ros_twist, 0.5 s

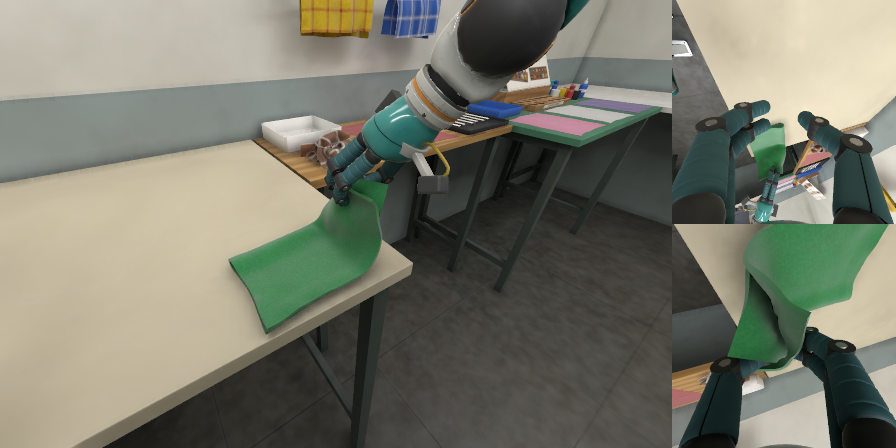R 459 -248 883, 55 26 -80, -5 96 27, 0, tips 0 -9 144, 12 7 145, -12 9 145. L 456 138 924, 32 -39 -86, 94 2 34, 30, tips 0 24 146, 12 -23 147, -12 -23 147. Base. Head -33 34. Camera 182 -49 1061, 69 -45 -56, -55 -84 0

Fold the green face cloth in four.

right_twist: {linear: {x: -0.005, y: 0.054, z: 0.010}, angular: {x: -0.52, y: -0.03, z: 0.00}}
right_gripper: {position: 0.000}
right_thumb: {thumb_x: 0.000, thumb_y: 0.000, thumb_z: 0.000}
right_index: {index_x: 0.000, index_y: 0.000, index_z: 0.000}
right_middle: {middle_x: 0.000, middle_y: 0.000, middle_z: 0.000}
left_twist: {linear: {x: 0.000, y: 0.000, z: 0.000}, angular: {x: 0.00, y: 0.00, z: 0.00}}
left_gripper: {position: 0.030}
left_thumb: {thumb_x: 0.000, thumb_y: 0.000, thumb_z: 0.000}
left_index: {index_x: 0.000, index_y: 0.000, index_z: 0.000}
left_middle: {middle_x: 0.000, middle_y: 0.000, middle_z: 0.000}
cmd_vel: {linear: {x: 0.000, y: 0.000}, angular: {z: 0.000}}
head: {pan: 0.00, tilt: 0.00}
